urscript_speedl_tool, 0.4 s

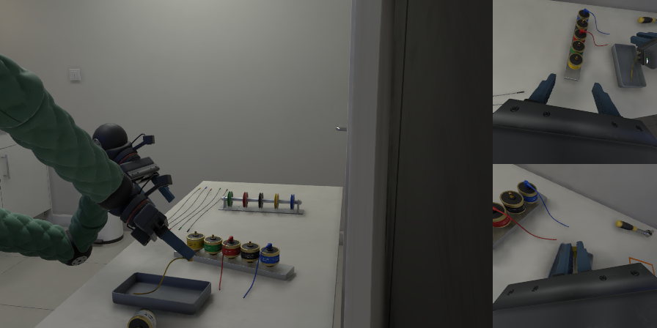R -123 397 940, 77 60 -22, 12 -47 -87, 9. L -221 361 1190, 64 69 -34, -47 0 -88, 70. Camera 491, 0 22 98, 100 1 0

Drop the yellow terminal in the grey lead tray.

speedl(in_tool([-0.046, -0.040, 0.070, 0.02, 0.00, 0.02]), a=5) # right
rq_move(255) # right
speedl(in_tool([0.000, 0.000, 0.000, 0.00, 0.00, 0.00]), a=5) # left
rq_move(93) # left
